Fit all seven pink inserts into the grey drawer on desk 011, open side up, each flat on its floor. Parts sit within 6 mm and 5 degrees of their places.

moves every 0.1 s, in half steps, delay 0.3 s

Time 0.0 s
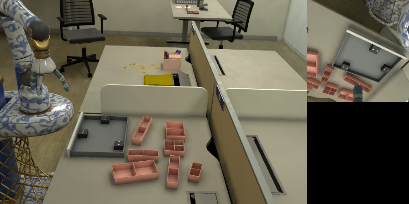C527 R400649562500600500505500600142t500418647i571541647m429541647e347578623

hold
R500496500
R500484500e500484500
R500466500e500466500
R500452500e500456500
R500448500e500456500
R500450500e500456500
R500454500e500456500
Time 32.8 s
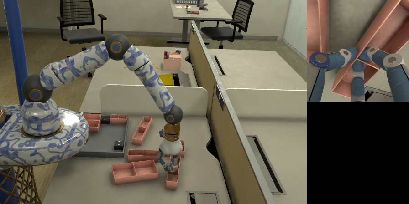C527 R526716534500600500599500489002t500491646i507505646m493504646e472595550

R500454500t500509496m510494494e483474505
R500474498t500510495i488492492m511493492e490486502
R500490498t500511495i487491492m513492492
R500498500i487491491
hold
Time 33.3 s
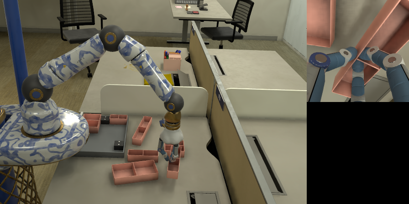C527 R527704534500600500599500489001t500491646i507505646m493504646e468588552

R498498502t500511494
R495492505
R490484512500498500500
R474478530
R457478551502496500500
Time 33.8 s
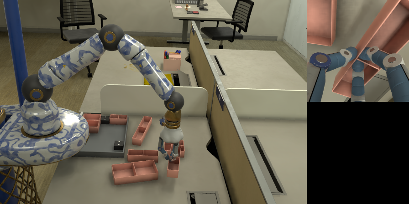C527 R526704534500600500599500489001t500491647i507504646m493504646e468588552

R438484572502496500500
R428490584500496500500
R423496591500496500500
R421498593500494502500
R421498593502494502500
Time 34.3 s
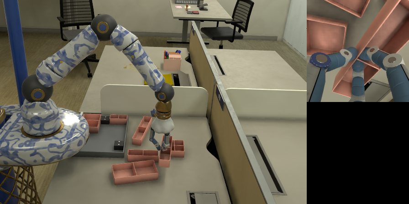C527 R514699549501600501600499492001t500491646i507505646m493504646e458578559

R421498593
R421500591500496500500
R421500593500494500500
R421500593e448488542
R421500591502496502500e448490542
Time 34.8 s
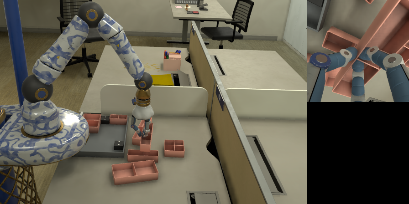C527 R495699570501600501600499496001t500491646i507505646m493504646e447572567

R421504591502496502500
R425508589502496500500
R435518577500496500500
R449526561502496500500
R469528537502496502500
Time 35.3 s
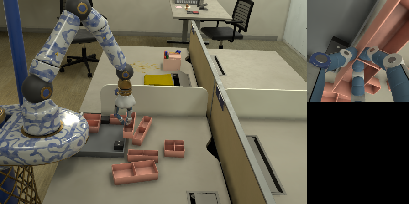C527 R473700597501600502600499501001t500491646i507505646m493504646e431568580

R486524516
hold
R500504500
hold
hold
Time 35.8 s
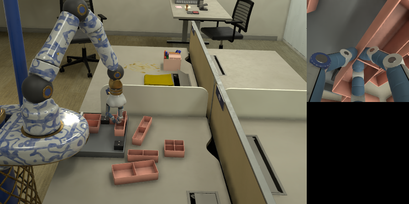C527 R465706606501600502600499503001t500491646i507505646m493504646e430572586

R500504498500500498500
R500510498
R498514500498500498500
R500514502
R500512502
